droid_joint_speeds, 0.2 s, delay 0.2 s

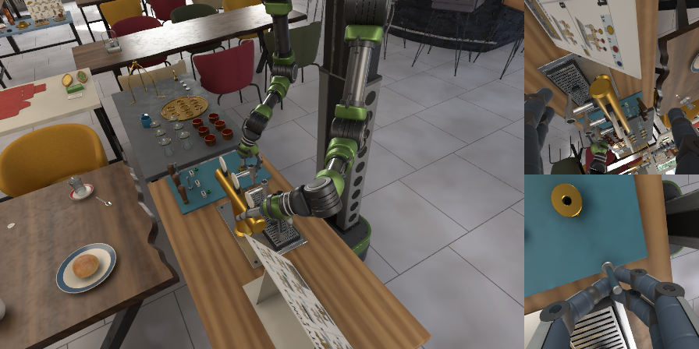R joints -32 -16 101 -26 -66 -124, 345 -88 67, -14 4 -99, -94 30 15, 0, tips 0 -7 146, 12 11 147, -12 4 145. L joints 34 22 83 65 -91 133, 583 360 293, 7 -54 -84, 83 -44 35, 126, tips 0 75 146, 12 -74 147, -12 -74 147. Torso joints 755. Base. Camera 893 893 1003, -39 -65 -66, -82 57 -8

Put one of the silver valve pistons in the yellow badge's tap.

[-0.28, -0.14, 0.57, 0.05, -0.42, -0.14, 1.00, 0.000, 0.000, 0.000, 0.000, 0.000, 0.000, 0.000, 0.000, 0.000, 0.00, 0.00, 0.01, 0.00, 0.00, 0.00, 0.00, 0.000, 0.000, 0.000, 0.000, 0.000, 0.000, 0.000, 0.000, 0.000, 0.000, 0.000, 0.000, 0.00]
